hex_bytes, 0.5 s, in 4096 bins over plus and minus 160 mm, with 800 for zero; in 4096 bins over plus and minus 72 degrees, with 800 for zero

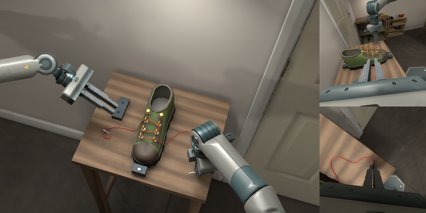R 140 1255 517, 0 100 0, 18 0 -98, 3. L -153 1129 691, 79 50 -34, -39 0 -92, 13. Base. Camera 1279, 1 85 53, 100 -1 0

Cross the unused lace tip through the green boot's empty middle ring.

66C65A3587C290AA25FF28027FF90C800800800E4F800800800
